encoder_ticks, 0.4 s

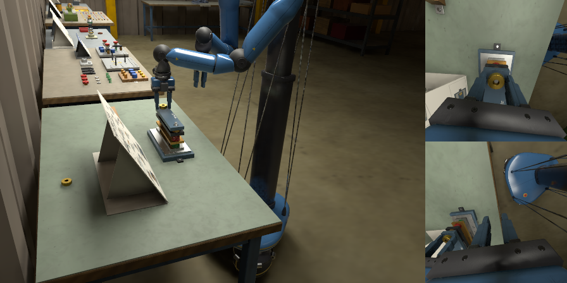R joints -25 -20 138 0 -111 -51, 293 -116 200, 11 5 -99, -97 24 -9, 26. L joints -34 28 71 0 -100 102, 514 -77 149, 0 0 -100, -93 37 0, 42. Torso joints 845. Base. Camera 1240 1159 691, -57 -69 -44, -79 61 5
1761,1820,3618,2047,783,1466,26,1661,2369,2859,2049,915,3213,42,845,0,0,2048

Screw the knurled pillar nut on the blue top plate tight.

1761,1820,3618,2047,783,1466,26,1661,2370,2858,2049,915,3209,2,845,0,0,2048
